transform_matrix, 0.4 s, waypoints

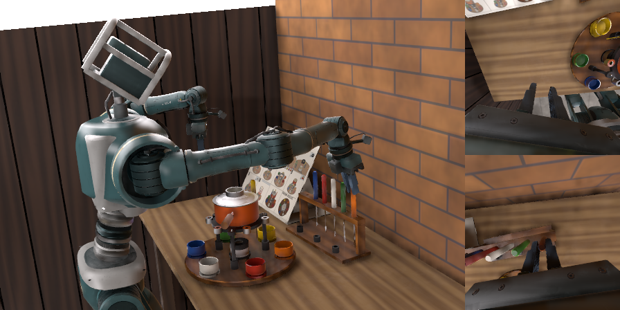R 671 -111 214, 27 2 -96, 13 -99 1, 14. L 339 337 275, 0 0 -100, -34 -94 0, 26. Base. Camera -188 -1543 803, 31 91 -27, 94 -34 -8
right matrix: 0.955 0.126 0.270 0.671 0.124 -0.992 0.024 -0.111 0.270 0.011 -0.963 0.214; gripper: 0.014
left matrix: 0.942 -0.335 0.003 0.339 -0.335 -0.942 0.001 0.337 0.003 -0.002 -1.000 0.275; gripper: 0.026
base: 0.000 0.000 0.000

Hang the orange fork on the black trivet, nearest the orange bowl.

right matrix: 0.955 0.125 0.269 0.671 0.124 -0.992 0.023 -0.111 0.270 0.012 -0.963 0.227; gripper: 0.000
left matrix: 0.942 -0.335 0.003 0.339 -0.335 -0.942 0.001 0.337 0.002 -0.001 -1.000 0.274
